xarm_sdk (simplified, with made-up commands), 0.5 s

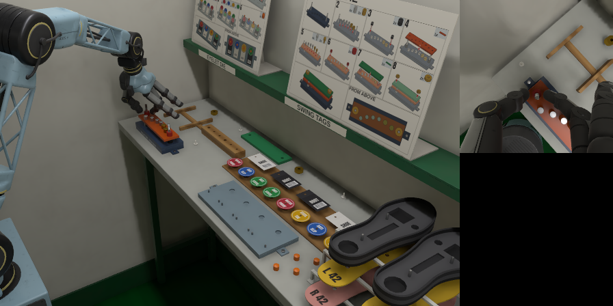R 701 392 79, 26 23 -94, 67 -74 0, 26, tips 0 -26 176, 30 118 163, 0 24 178, -30 122 160. Base. Camera 68 -1015 783, 50 70 -51, 81 -58 -1
arm.set_servo_cartesian([700.7, 392.0, 78.7, 179.8, -19.9, 42.0])
arm.set_gripper_position(144)
arm.move_thumb(0.0, -25.5, 176.2)
arm.move_index(30.3, 118.0, 162.8)
arm.move_middle(0.0, 23.6, 178.3)
arm.move_ring(-30.3, 121.6, 159.8)
base.move(0.0, 0.0, 0.0)

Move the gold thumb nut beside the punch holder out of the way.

arm.set_servo_cartesian([715.9, 379.8, 138.6, 179.8, -20.0, 42.0])
arm.set_gripper_position(197)
arm.move_thumb(0.0, -30.3, 176.1)
arm.move_index(30.3, 125.0, 156.8)
arm.move_middle(0.0, 28.5, 178.3)
arm.move_ring(-30.3, 125.2, 157.0)
